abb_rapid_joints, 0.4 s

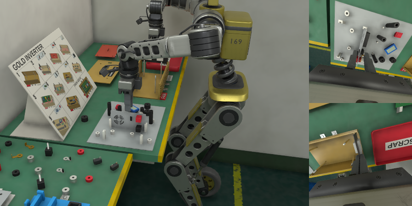R joints 89 48 -87 137 92 -92 -88, 288 -143 127, 0 0 -100, -5 -100 0, 1. L joints -3 105 -10 124 96 -71 -150, 315 381 99, 0 0 -100, -4 -100 0, 22. Torso joints 376. Base. Camera 104 1457 710, 10 -87 -48, -99 -13 3
T_ROB_R: MoveAbsJ [89.3,47.9,-86.8,137.2,91.7,-92.3,-88.0], vmax, fine, tool0;
T_ROB_R: g_MoveTo 0.7;
T_ROB_L: MoveAbsJ [-3.0,105.0,-9.6,124.2,95.7,-71.3,-149.9], vmax, fine, tool0;
T_ROB_L: g_MoveTo 21.6;
Set_torso [376.0];
Set_base [0.0,0.0,0.0];

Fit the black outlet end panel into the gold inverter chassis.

T_ROB_R: MoveAbsJ [86.9,47.9,-88.8,137.2,87.7,-90.9,-88.1], vmax, fine, tool0;
T_ROB_R: g_MoveTo 0.0;
Set_base [0.0,-0.1,0.0];
